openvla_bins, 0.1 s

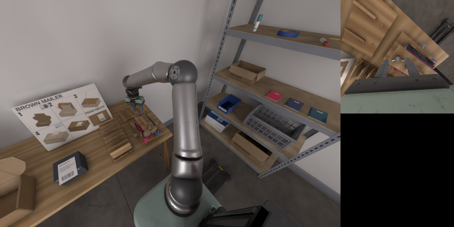R -226 -18 794, 0 70 72, 98 14 -13, 47. Base. Camera 1490, 0 -69 -72

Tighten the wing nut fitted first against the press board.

128 128 128 128 128 128 110 128 128 128
